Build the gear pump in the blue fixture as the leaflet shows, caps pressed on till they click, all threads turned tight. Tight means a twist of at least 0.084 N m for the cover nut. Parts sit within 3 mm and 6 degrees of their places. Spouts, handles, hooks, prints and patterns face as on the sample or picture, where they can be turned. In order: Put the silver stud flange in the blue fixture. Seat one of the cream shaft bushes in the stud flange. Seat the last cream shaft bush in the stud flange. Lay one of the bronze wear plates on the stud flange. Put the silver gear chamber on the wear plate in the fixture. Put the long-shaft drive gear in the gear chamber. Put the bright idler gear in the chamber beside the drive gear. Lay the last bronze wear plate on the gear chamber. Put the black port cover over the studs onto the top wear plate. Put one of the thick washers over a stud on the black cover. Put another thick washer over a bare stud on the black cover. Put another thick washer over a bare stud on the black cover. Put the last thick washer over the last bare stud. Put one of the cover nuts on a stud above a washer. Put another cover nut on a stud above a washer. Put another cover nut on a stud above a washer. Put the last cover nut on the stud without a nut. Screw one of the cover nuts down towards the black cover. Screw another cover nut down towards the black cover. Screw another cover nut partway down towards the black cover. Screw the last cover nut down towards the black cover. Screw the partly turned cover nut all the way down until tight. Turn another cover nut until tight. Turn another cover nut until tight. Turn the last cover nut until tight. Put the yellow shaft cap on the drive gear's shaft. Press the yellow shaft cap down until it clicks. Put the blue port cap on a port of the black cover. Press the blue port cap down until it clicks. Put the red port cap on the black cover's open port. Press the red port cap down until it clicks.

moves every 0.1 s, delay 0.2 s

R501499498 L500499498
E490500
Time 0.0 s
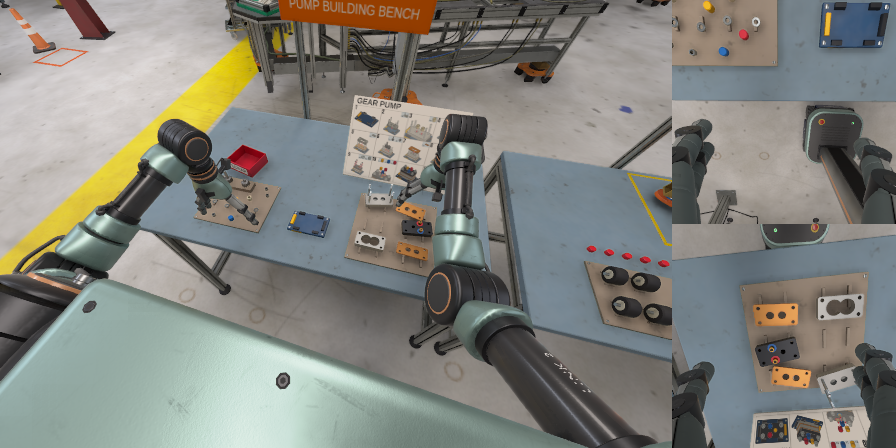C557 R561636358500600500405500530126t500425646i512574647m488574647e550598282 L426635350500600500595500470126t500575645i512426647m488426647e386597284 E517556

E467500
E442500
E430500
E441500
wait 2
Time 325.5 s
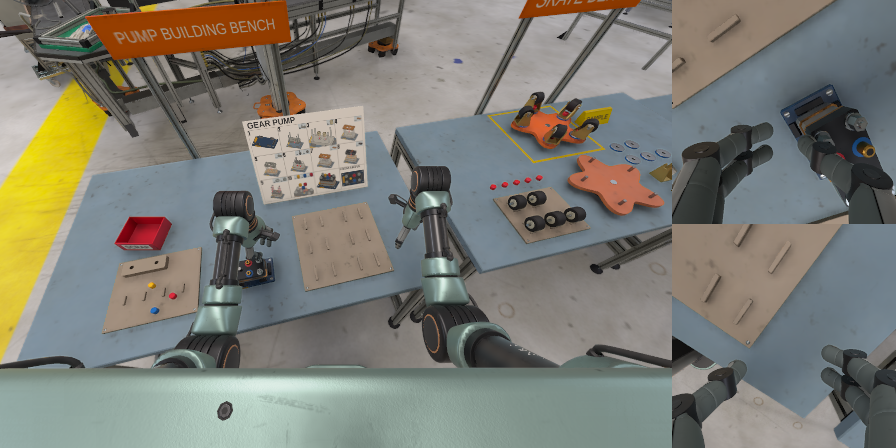C557 R551662351500600500558500581069t500456646i512543647m488543646e552620272 L441670342502600507468507406018t500517645i512482646m488482646e440625259 E500556

L490502502t500506502
L494501505t500507502
L498501506t500507502
L505500505t500507502
L510499504
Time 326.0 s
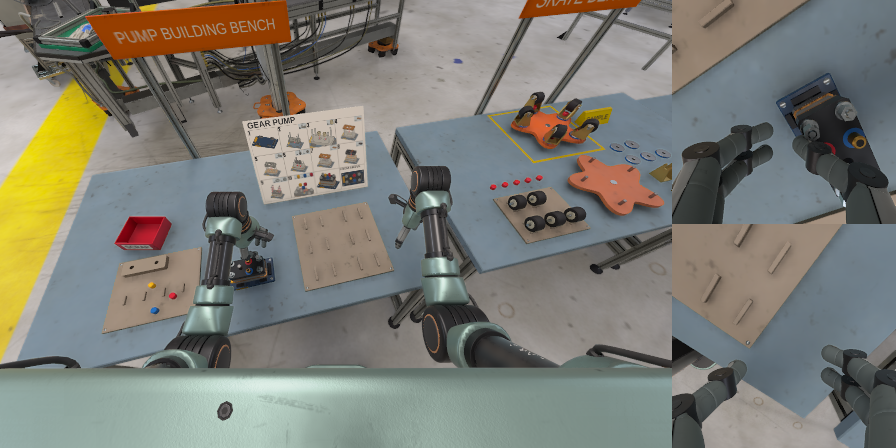C557 R552662351500600500558500581069t500456646i512543647m488543646e553620272 L437670344502600507468507406020t500519645i512482646m488482646e437625261 E500556

L513498501
L514499497t500501500
L514500492t500499500
L512501488
L508502487t500500501
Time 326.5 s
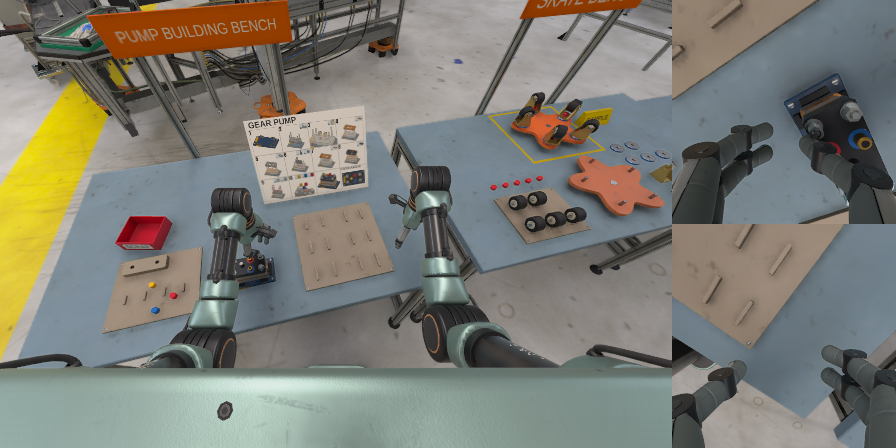C557 R552662351500600500558500581069t500456646i512543647m488543646e553620272 L440670345501600507467507406023t500522646i512482646m488482646e441625262 E500556

L503502487t500502501
L499503490
L496504491
L497504489501500498500t500507502
L501504484502500498500
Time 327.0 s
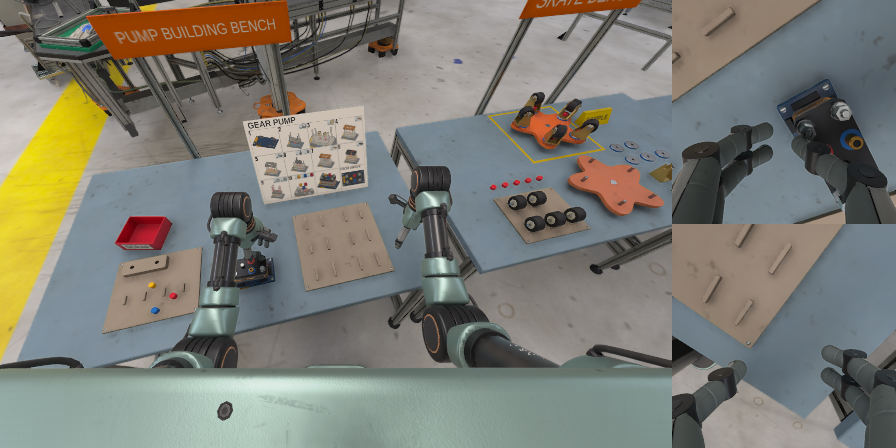C557 R552662351500600500558500581069t500456646i512543647m488543646e553620272 L439669342501600508467507406016t500515644i512482646m488482646e438626259 E500556

L503504485t500509503
Lt500510503
Lt500503501
Lt500497499
hold
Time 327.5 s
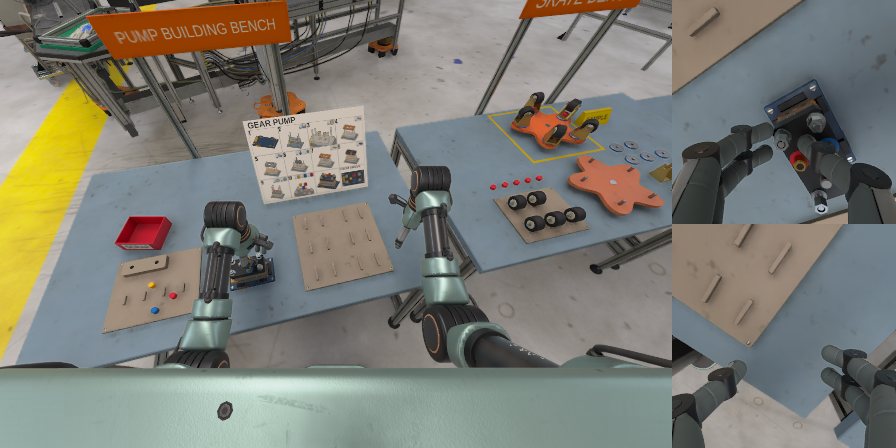C557 R551662351500600500558500581069t500456646i512543647m488543646e552620273 L438671338503600509467510406024t500523647i512482646m488482646e436627254 E500556

hold
L499494499
L498490498501499500500t500499500
L492487497501495500500
L483489494500490499500
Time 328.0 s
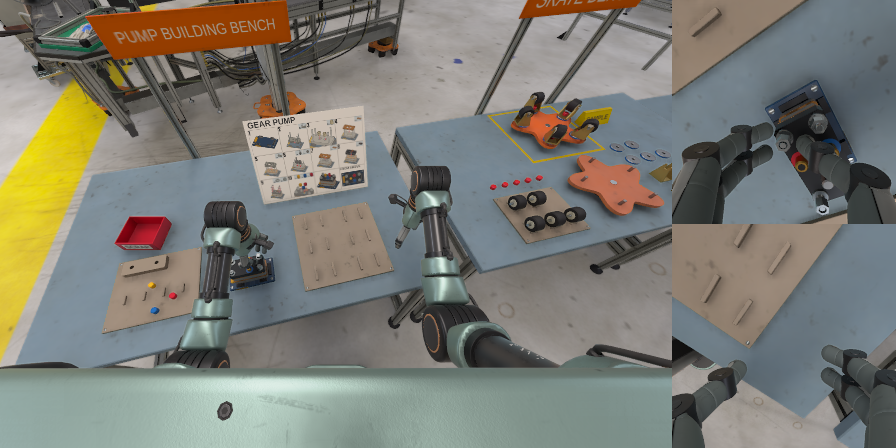C557 R552662351500600500558500581069t500456646i512543647m488543646e553620272 L438670338503600509467510406021t500520646i512482646m488482646e436627254 E500556

L470492492500484499500
L461497489500481500500
L460502489500481500500
L469506491500484500500
L481509494500490500500
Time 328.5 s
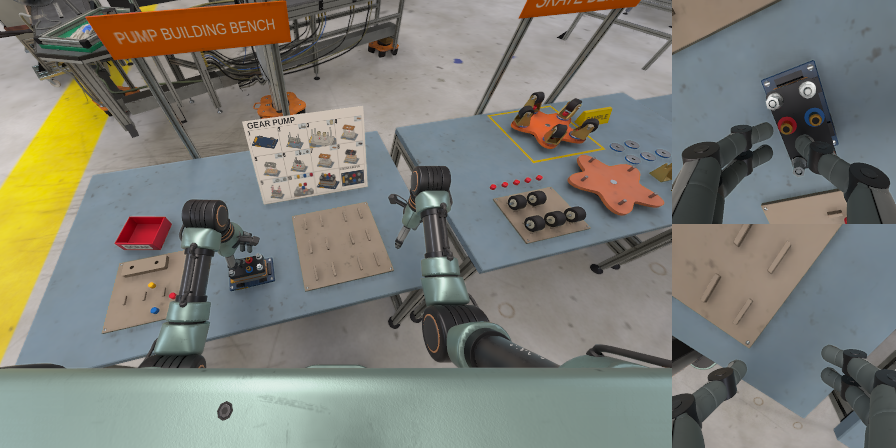C557 R551662351500600500558500581069t500456646i512543647m488543646e553620272 L425666334501599510490510401020t500519646i512482646m488482646e420625250 E500556

L493509497
L500506499
hold
hold
hold
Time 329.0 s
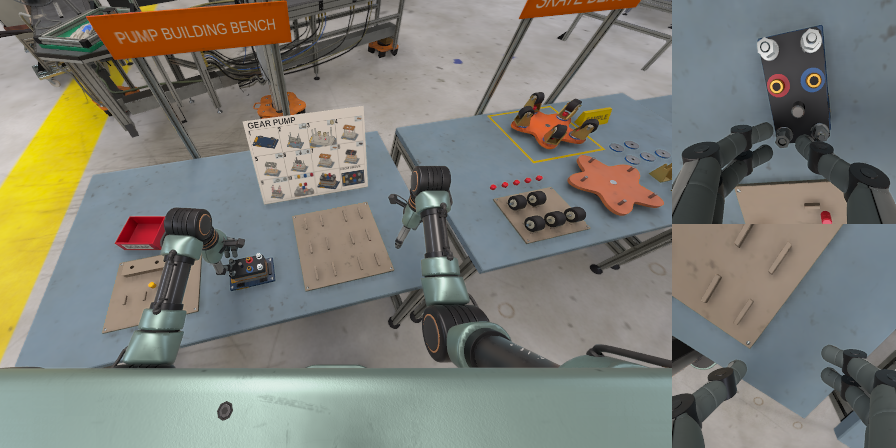C557 R551662351500600500558500581069t500456646i512543647m488543646e552620273 L418670333500599510502510401020t500519646i512482646m488482646e416624248 E500556

hold
hold
hold
L502499499
hold
hold
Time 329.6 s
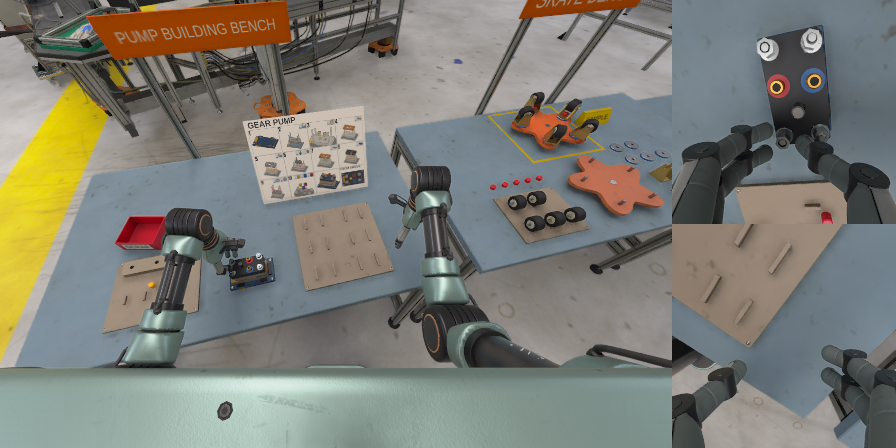C557 R551662351500600500558500581069t500456646i512543647m488543646e553620273 L418670333500599510502510401020t500519646i512482646m488482646e416624248 E500556

hold
L500498505498500500500
L499497511497500500500
L496497512
L493498508
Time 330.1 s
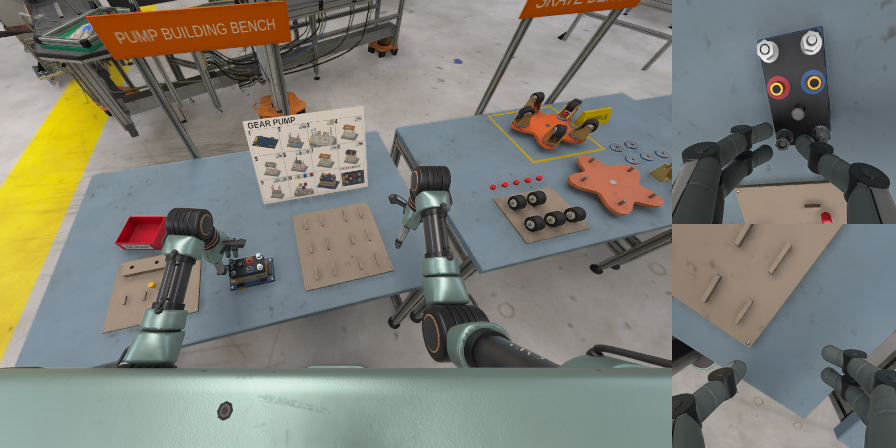C557 R552662351500600500558500581069t500456646i512543647m488543646e553620273 L418670334500600509502509400020t500519646i512482646m488482646e417624252 E500556

L492499507
L495499509t500494498
L501499511t500493498
L507498510t500491497
L512498507t500490497
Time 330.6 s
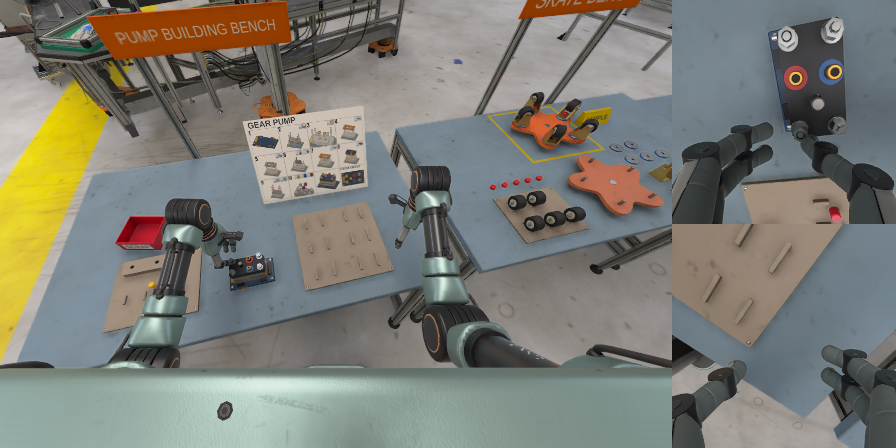C556 R552662351500600500558500581069t500456646i512543647m488543646e553620273 L416670339499600507502507400025t500524647i512482646m488482646e417623256 E500556

L515498503
L516499497
L512499492
L505499489t500503501
L499499490t500504501
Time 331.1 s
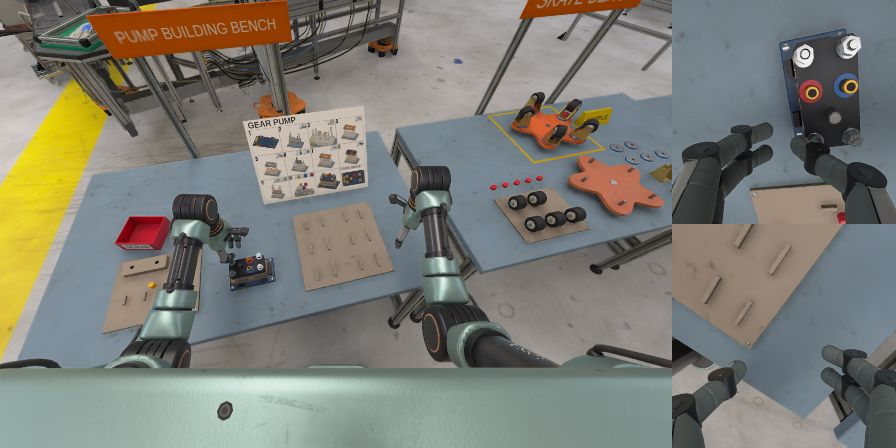C557 R551662351500600500558500581069t500456646i512543647m488543646e552620272 L420670339499600507502507400015t500514644i512482646m488482646e420624256 E500556

L493500491t500505502
L489500493t500506502
L485501496t500507503
L485501500t500508503
L486502504t500508503
